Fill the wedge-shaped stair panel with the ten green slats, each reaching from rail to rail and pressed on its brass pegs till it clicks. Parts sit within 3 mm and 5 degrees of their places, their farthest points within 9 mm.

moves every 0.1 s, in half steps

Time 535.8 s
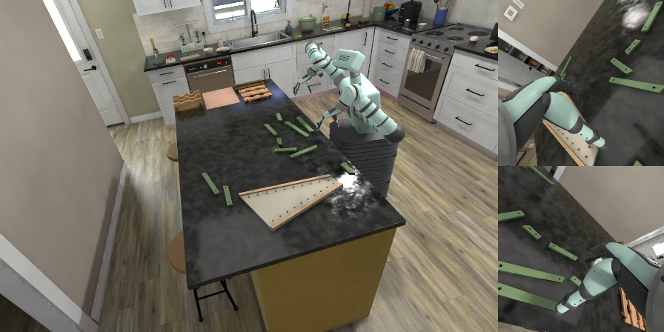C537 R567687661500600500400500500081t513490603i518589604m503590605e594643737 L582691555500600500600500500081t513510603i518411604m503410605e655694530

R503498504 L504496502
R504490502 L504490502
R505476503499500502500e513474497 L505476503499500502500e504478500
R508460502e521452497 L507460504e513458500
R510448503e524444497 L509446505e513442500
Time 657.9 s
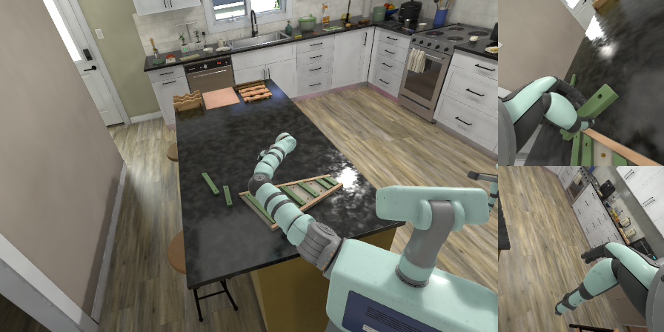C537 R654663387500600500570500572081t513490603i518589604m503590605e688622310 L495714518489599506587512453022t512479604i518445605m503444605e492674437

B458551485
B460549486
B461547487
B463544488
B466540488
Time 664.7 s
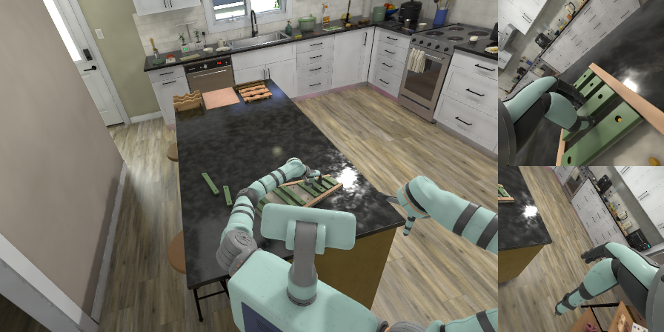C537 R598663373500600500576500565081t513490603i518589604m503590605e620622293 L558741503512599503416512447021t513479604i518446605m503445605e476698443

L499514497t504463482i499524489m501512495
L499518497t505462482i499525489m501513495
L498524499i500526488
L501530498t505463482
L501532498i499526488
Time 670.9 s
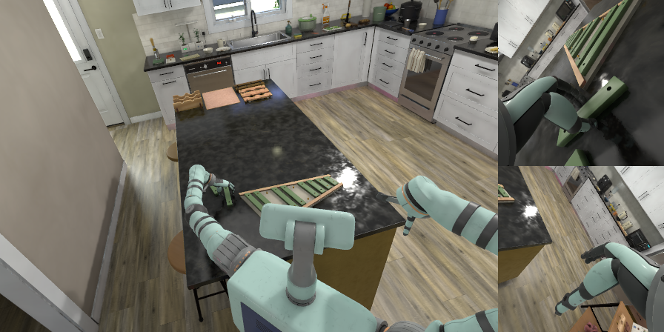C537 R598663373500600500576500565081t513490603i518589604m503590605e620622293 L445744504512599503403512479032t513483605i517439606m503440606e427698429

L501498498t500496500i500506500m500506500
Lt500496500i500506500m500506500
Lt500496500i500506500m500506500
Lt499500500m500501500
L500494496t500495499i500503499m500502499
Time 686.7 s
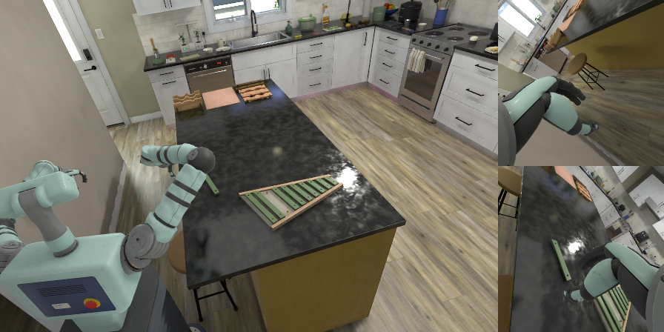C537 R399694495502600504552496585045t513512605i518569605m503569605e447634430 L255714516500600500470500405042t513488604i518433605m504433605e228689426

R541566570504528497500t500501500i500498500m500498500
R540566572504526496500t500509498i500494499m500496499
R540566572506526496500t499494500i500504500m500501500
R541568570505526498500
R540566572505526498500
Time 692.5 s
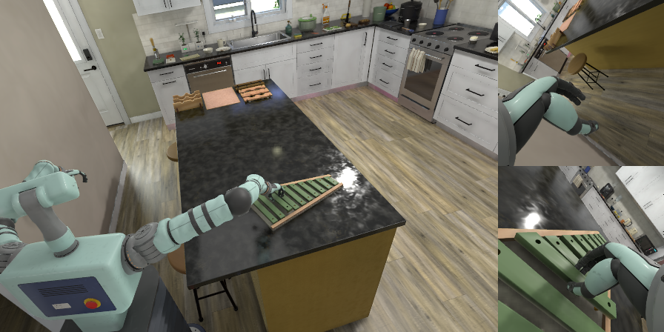C537 R508738484510599507583488554022t513521604i518555605m503556605e474660404 L256714516500600500470500405042t513488604i518433605m504433605e228689426

R496494500
hold
hold
hold
R500496496507500504500
R499496493512500508500
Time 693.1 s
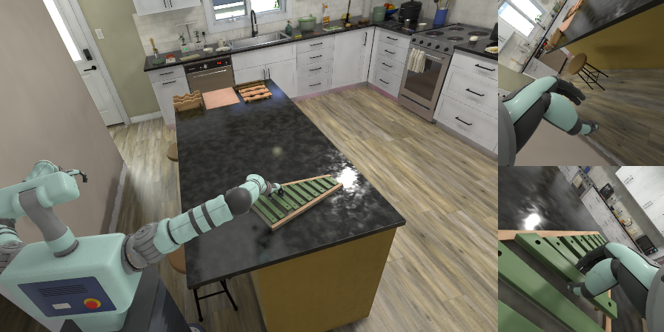C537 R507738484509599509583488554022t513521604i518555605m503556605e474659404 L256714516500600500470500405042t513488604i518433605m504433605e228689426

R499498493
R500502496
R499504497
R499504497
R499504497
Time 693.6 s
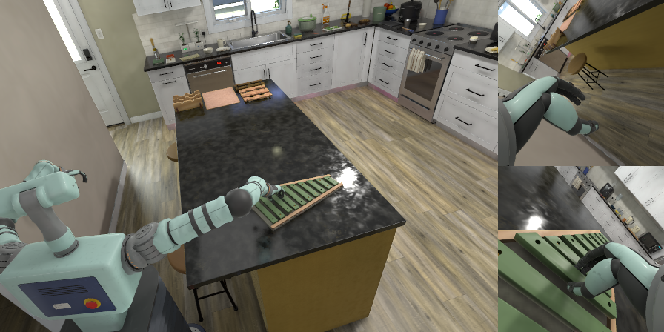C537 R507739484507599511583488554022t513521604i518555605m503556605e474660403 L256714516500600500470500405042t513488604i518433605m504433605e228689426

R499506497
hold
hold
hold
R498504499t502520494i499487496m500493497
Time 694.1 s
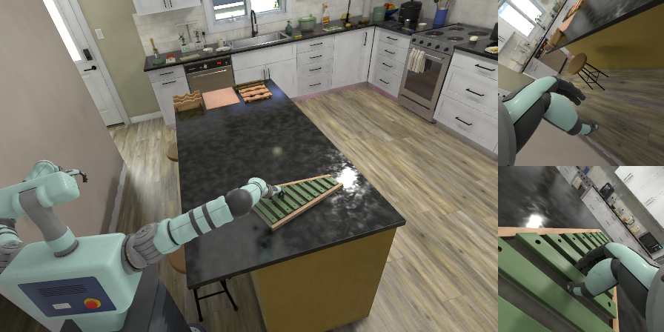C537 R508741484507599511584488554022t513521604i518555605m503556605e474660403 L256714516500600500470500405042t513488604i518433605m504433605e228689426

R498512499t504532487i499479492m501488495
R499514497t505537483i499476490m501487495
R496518498
R498526499i498476489m500487495
R501532498t505535482
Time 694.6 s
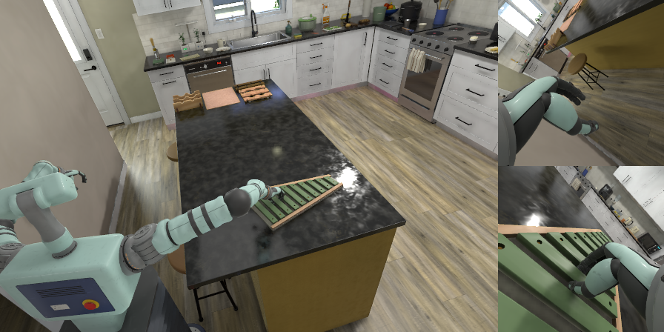C537 R507742484508599513583486554020t511524604i514555605m504556605e474661405 L255714516500600500470500405042t513488604i518433605m504433605e229689427

R503532499498500504500
R503528499
R504516500
R504502502
R502494501
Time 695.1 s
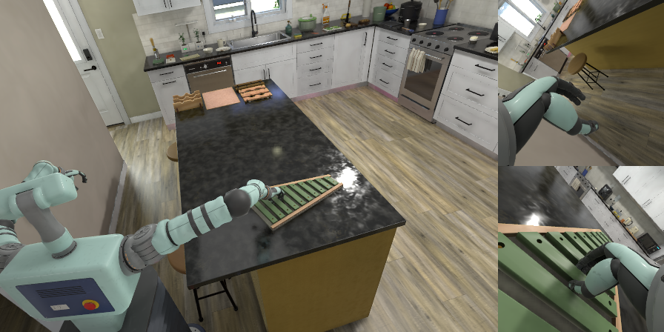C537 R507742484508599512583487554019t512524603i517556605m504556605e474661404 L255714516500600500470500405042t513488604i518433605m504433605e229689427

R503490499
R501490498
hold
hold
R498494499t502520494i500488496m500494498
R498496499t499500500i500499500m500499500
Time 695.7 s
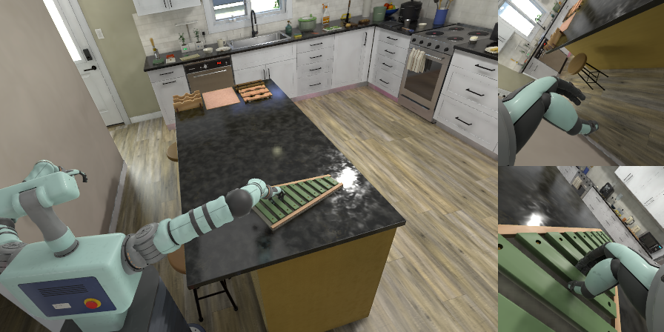C537 R507742484507599512584488554021t512522604i518555605m504555605e474661404 L256714516500600500470500405042t513488604i518433605m504433605e228689426

Rt500499500i500501500m500501500
Rt500499500i500502500m500502500
R498494499t500499500i500502500m500502500
R498490499t500498500i500502500m500503500
R499482497t501492500i500508500m500510500
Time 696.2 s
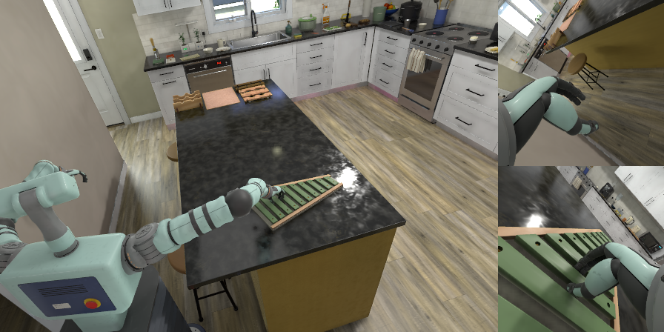C537 R507741484507599512584488554027t512519604i517558605m504558605e474661403 L256714516500600500470500405042t513488604i518433605m504433605e228689426

R499474497t501487500i500513500m500514500
R499464497t501484500i500517500m500517500
R499456497497500501500t500483500i500518500m500518500
R501444498493500505500t500483500i500516500m500518500
R500434500489500508500t500486499i500511499m500514500
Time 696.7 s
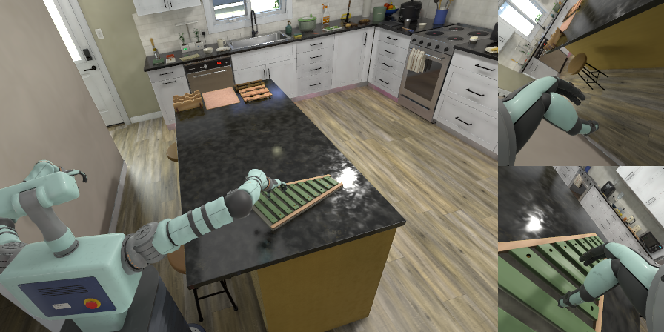C537 R508729484504600508584492554077t513495605i518584606m504584606e475658400 L256714516500600500470500405042t513488604i518433605m504433605e228689426

R500432500487500507500i500508499
R500434500488500505500
R498442499491500504500
R498452499
R499472497
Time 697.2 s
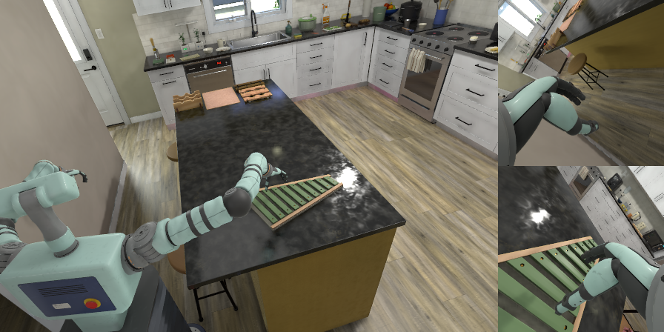C537 R507715484500600501584500554081t513490603i518589604m504590606e474655398 L256714516500600500470500405042t513488604i518433605m504433605e228689426

hold
hold
hold
R498496499
hold
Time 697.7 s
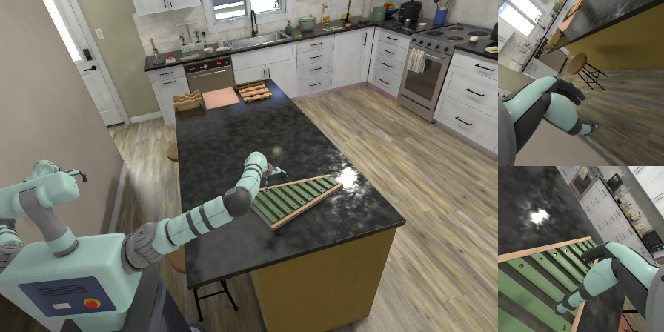C537 R507714484500600501584500554081t513490603i518589604m504590606e474655398 L256714516500600500470500405042t513488604i518433605m504433605e228689426

hold
hold
hold
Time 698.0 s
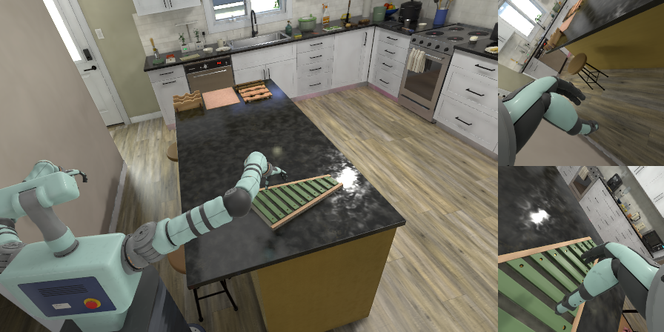C537 R507714484500600501584500554081t513490603i518589604m504590606e474655398 L256714516500600500470500405042t513488604i518433605m504433605e228689426

hold
hold
hold
hold
hold
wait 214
done
